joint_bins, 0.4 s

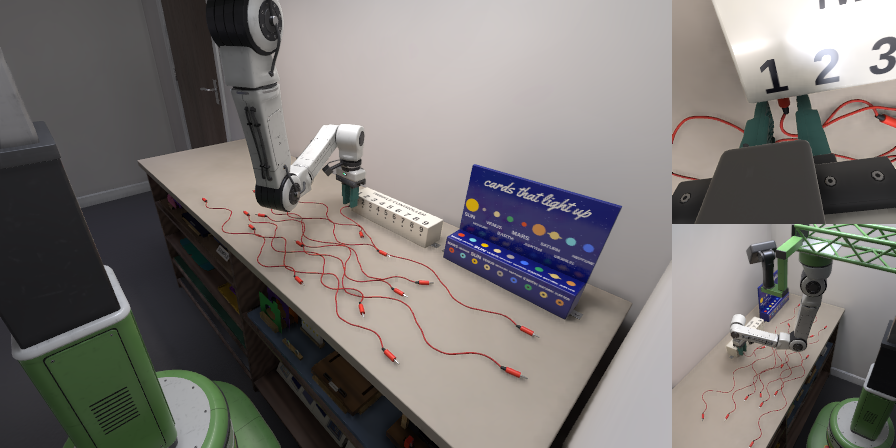R joints -21 3 -4 104 0 -107 25, 705 103 54, 1 0 -100, 1 -100 0, 25. Torso joints 585. Base. Camera -29 -679 576, 57 66 -50, 76 -65 0

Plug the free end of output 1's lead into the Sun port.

126 118 126 154 127 112 133 68 128 128 128 128
